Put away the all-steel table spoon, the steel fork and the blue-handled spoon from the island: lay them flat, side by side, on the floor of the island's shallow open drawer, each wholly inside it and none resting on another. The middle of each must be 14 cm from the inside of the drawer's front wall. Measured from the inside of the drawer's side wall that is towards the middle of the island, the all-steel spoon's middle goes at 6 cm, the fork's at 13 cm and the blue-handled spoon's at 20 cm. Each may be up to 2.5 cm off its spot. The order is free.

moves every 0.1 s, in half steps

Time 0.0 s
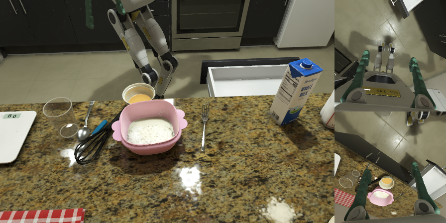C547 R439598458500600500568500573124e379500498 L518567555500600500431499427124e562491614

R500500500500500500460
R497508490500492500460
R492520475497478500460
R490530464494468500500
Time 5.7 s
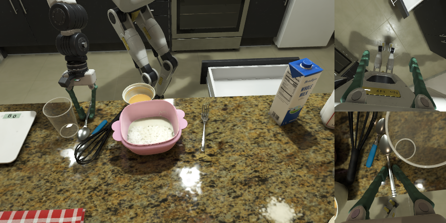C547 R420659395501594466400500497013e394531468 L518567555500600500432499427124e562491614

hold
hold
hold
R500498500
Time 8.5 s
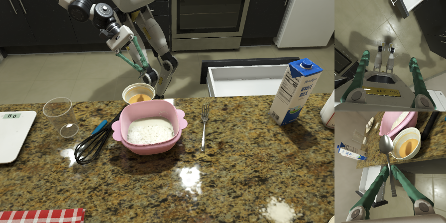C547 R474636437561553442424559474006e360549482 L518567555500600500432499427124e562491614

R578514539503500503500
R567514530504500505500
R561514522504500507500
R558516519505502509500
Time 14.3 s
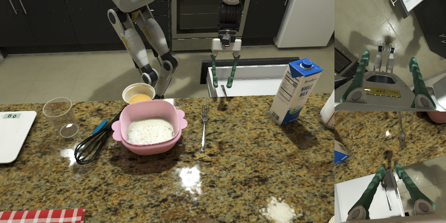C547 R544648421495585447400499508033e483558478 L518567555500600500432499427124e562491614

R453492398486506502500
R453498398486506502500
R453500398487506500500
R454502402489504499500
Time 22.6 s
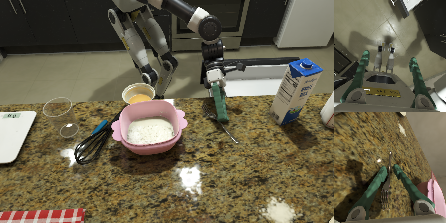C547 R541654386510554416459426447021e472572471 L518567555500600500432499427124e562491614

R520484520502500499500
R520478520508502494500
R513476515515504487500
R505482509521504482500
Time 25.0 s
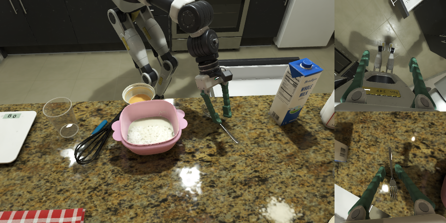C547 R540651385529587459419500442030e465570467 L518567555500600500432500427124e562491614

R495536494
R499530498
R499516498
hold
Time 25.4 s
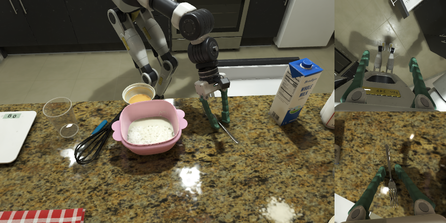C547 R539658384527587458416500446030e468574468 L518567555500600500432500427124e562491614

R500500500
hold
R500502500500502500470
R502502499
R502504499
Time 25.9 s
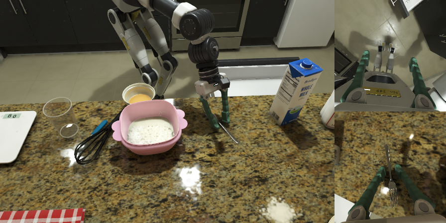C547 R539658384526587458415500447027e469574469 L518567555500600500432499427124e562491614

hold
hold
hold
hold
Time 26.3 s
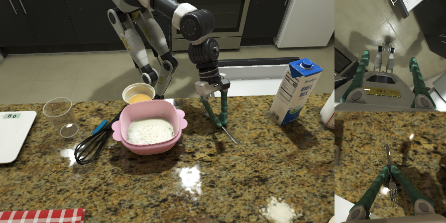C547 R539658384526587458415500447006e469574469 L518567555500600500432499427124e562491614

hold
R500498500
R500482500
R500464500
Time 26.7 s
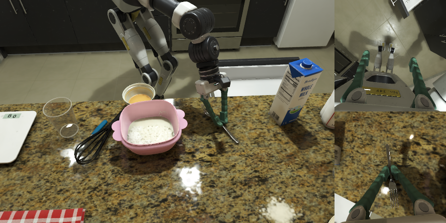C547 R540657384527587458415500447006e468574469 L518567555500600500432499427124e562491614

R500452500
R501454502
R501470502
hold
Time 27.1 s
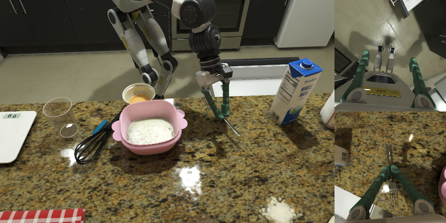C547 R540648384527587458415500447006e467569468 L518567555500600500432499427124e562491614

hold
R499500498
R498500504
R501498526
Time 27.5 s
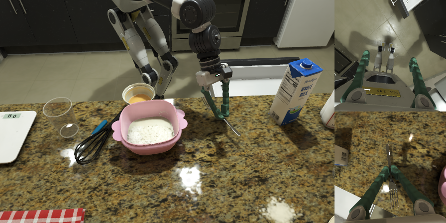C547 R539648384526587458415500447006e466568467 L518567555500600500432499427124e562491614

R504494549
R512492573502504499500
R525494592502510496500
R537498602503512495500
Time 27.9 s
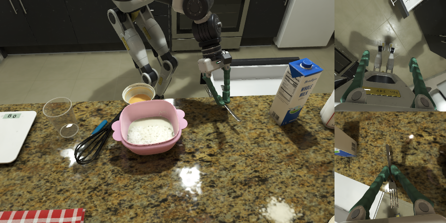C547 R543647401526586456413502451006e457567463 L518567555500600500432500427124e562491614

R545500603505514493500
R550502602505516493500
R551502601503518495500
R550502599503518495500
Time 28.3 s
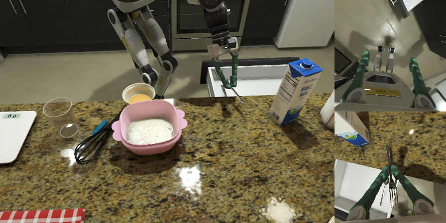C547 R554647423525586455408508462006e462568465 L518567555500600500432500427124e562491614

R553504600504518492500
R554516595504520492500
R556526591504520492500
R557542580502518493500e568524547
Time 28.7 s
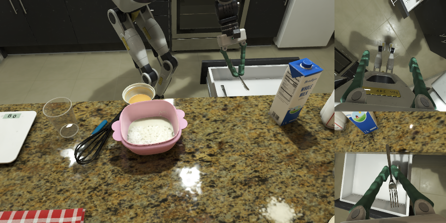C547 R566651443524585453404514476006e474572472 L518567555500600500432500427124e562491614

R558562569502518493500e568532553
R554578551501516492500
R548592538501514492500
R535600523501512492500
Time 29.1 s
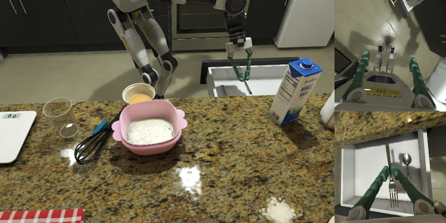C547 R577669453523584451403519488006e488581484 L518567555500600500432500427124e562491614

R524606516500508494500
R515602508500504497500
R507592505
R503574500
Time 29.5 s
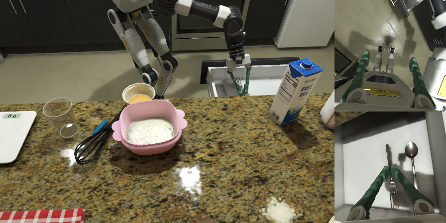C547 R579687455522584451402521492006e493594493 L518567555500600500432500427124e562491614

R499554498
R499528498
R499510498
hold
hold
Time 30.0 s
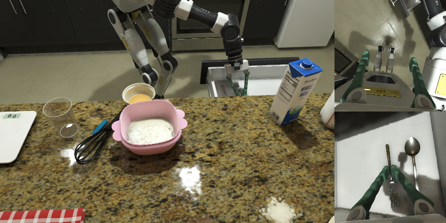C547 R579695455523584451403521491006e494598496 L518567555500600500432499427124e562491614

R499500498500500500519
hold
hold
hold
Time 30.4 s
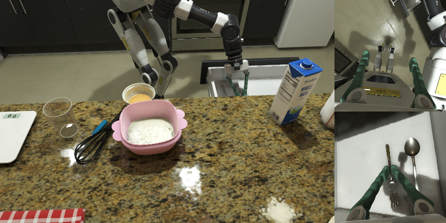C547 R579695455523584451403521491006e494598496 L518567555500600500432499427124e562491614

hold
hold
hold
R496506498500500500500
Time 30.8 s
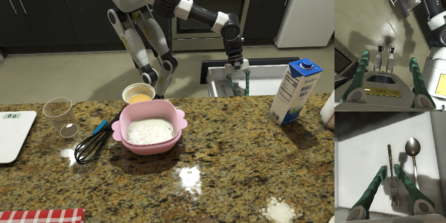C547 R580694455523584451403521491025e494598496 L518567555500600500432499427124e562491614

R497504500
R497488500
R497464500
R496432495
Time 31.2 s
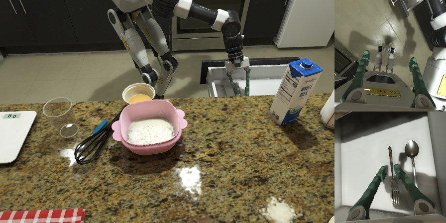C547 R579689455523584451403522491025e492596493 L518567555500600500432499427124e562491614

R489410496
R476400487503504500500
R462400480504506502500
R444408471505508503500
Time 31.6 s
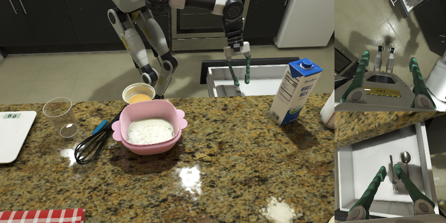C547 R573668452522585452403522494025e487586484 L518567555499600500432499427124e562491614

R432416466505508503500e456448451
R422426461507508505500e450434450
R417432458507510505500e448420455
R413436456507512505500e444414458
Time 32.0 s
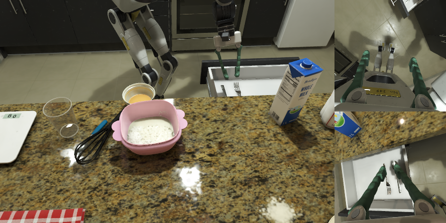C547 R557653444518587454402520501025e475572473 L518567555499600500432499427124e562491614

R413438456507512505500e442412465
R410442456507510505500e440410472
R410442456507512505500e438410479
R406448457507512505500e437416485 Le501500502
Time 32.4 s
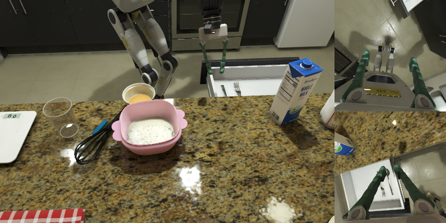C547 R538640434512589456402518509025e462553466 L518567555499600500432499427124e562491614

R403456456507512505500e434420490
R399466455508512506500e431432493
R397472456507512505500e431458490
R396482457505512506500
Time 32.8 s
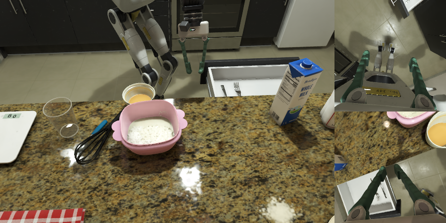C547 R516633425505591459403514518025e446540464 L518567555499600500432499427124e562491614

R394490456505512506500
R393498457507512505500
R394500458504512505500
R394500458504512505500e432502494
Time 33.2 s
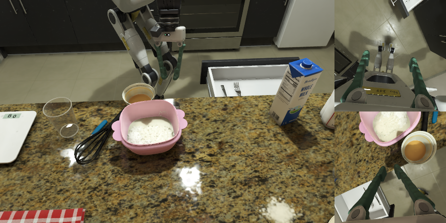C547 R496632417500593462404511526025e429541460 L518567555499600500432499427124e562491614

R394500458504512505500e435502497
R394500456504512505500e436506499
R393502457502512506500
R393500457502512506500
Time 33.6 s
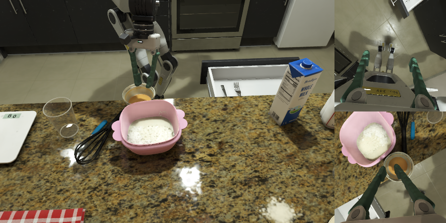C547 R470632407493594465407506536025e414542460 L518567555499600500432499427124e562491614

R394500458502512506500
R396500457504510505500
R394502456501510504500e447510508
R397510453501508504500e457518505
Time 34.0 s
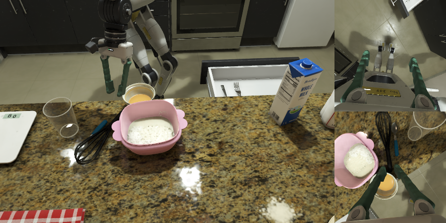C547 R447633397488594468410503543025e402545462 L518567555499600500432499427124e562491614

R404520448501508504500e464524504
R421540444501506504500e486524499
R445558441500506503500
R472560448
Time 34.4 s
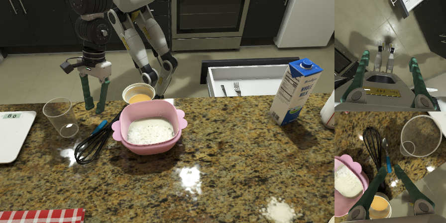C547 R432642385484594470412500547025e399550461 L518567555500600500432499427124e562491614

R491552461
R502532477
hold
hold
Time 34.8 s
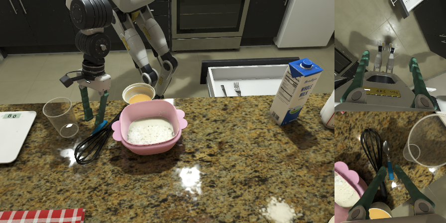C547 R432648381484594470412500547025e403553460 L518567555500600500432499427124e562491614

R501500502
hold
hold
hold
R500500500
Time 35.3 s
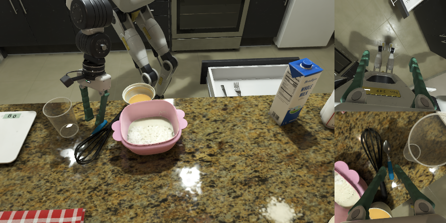C547 R432648381484594470412500547025e402553460 L518567555500600500432499427124e562491614

hold
hold
R500514500
R500528500e505520496
R499534498e502524496
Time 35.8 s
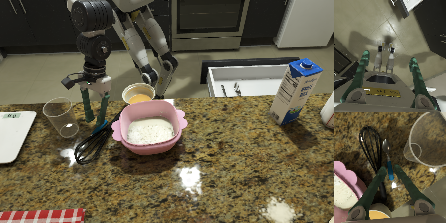C547 R432651381484594470412500547025e403555459 L518567555500600500432499427124e562491614

R499532496
R496530493
R492528488
R490518482
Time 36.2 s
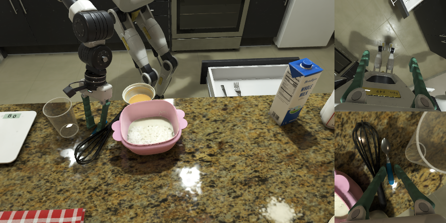C547 R431657380484594470412500547025e404559459 L518567555500600500432500427124e562491614

R487510482
R492504488
R496504493
hold
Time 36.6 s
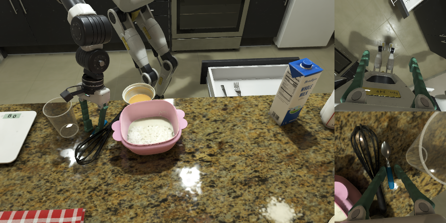C547 R430658377484594470412500547025e406560458 L518567555500600500432499427124e562491614

hold
R499504498498500501475
hold
R499504498500500500500
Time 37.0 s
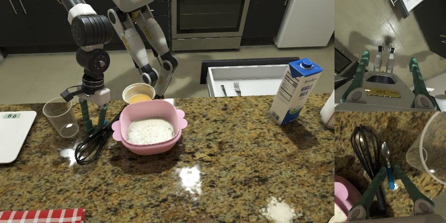C547 R430658377484594469412500547017e406560458 L518567555500600500432499427124e562491614

hold
hold
hold
R500498500
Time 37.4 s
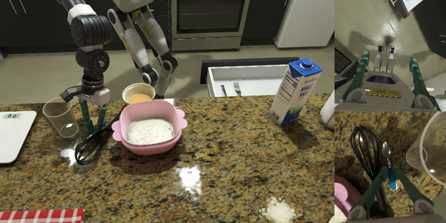C547 R429659377484594470412500547014e406560458 L518567555500600500432499427124e562491614

R498484501
R494466502
R490454506
R485454510
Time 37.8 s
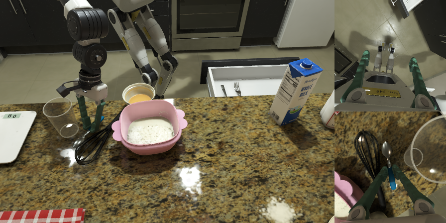C547 R428653378484594469412500547013e403557459 L518567555500600500432500427124e562491614

R490470506
hold
hold
hold
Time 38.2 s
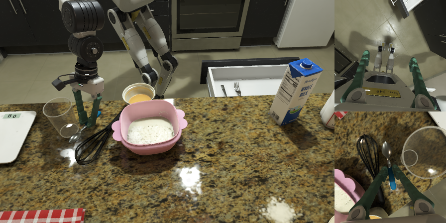C547 R427649379484594470412500547013e401556460 L518567555500600500432499427124e562491614

R500474516
R503448534
R517434554500498497500
R534436571502494496500
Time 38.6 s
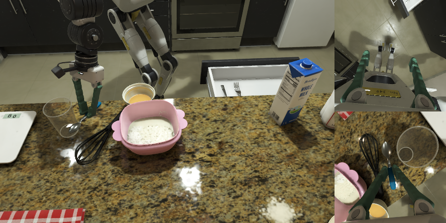C547 R428640385485594469411501546013e394553462 L518567555500600500432500427124e562491614

R556452578503492495500
R571470578503494495500e497478505
R582486575503492495500e511476501
R587494575503492495500e517478499
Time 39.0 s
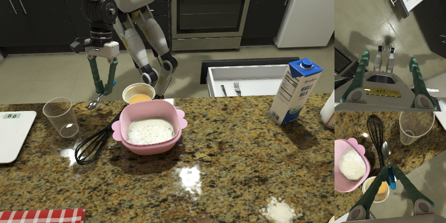C547 R442632401491594468409505541013e391549464 L518567555500600500431500427124e562491614

R590498576502492493500e525484495
R590502576502490493500e529486494
R589504574504490492500
R590502573504490492500
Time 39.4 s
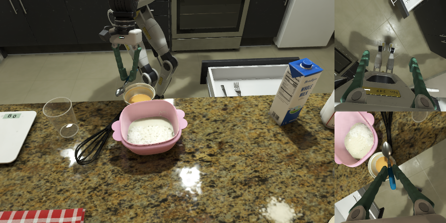C547 R461632417497595468407509535013e397546462 L518567555500600500432500427124e562491614

R590500573501490492500e543476495
R590500573501488492500e548466498
R591502570501488492500e553474497
R592508566501488492500e559486495
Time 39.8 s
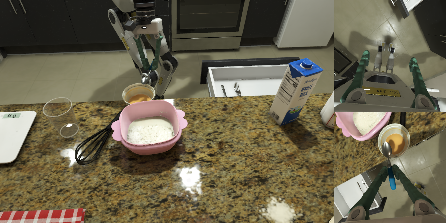C547 R478632431504595468405514528013e408541461 L518567555500600500432500427124e562491614

R596514558499488490500e567492496
R602518550499488490500e573496496
R604524543499490490500e578506497
R605528534499490490500e581510500
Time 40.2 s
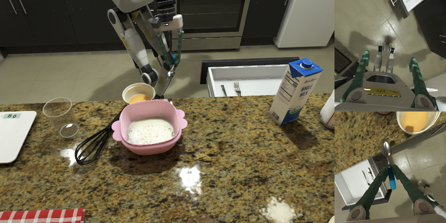C547 R502636444513594468404520519013e425540461 L518567555500600500432500427124e562491614

R606532526498488491500e579518501
R606534520497488490500e574532501
R605538519497488490500e574536503
R606538517497488490500e579532509
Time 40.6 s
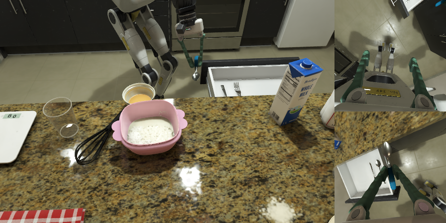C547 R525644449521592468404526511013e442545461 L518567555500600500432500427124e562491614

R608536516497490490500e580530514
R605538516497490490500e574530516
R605538516495490491500
R605538516495490491500
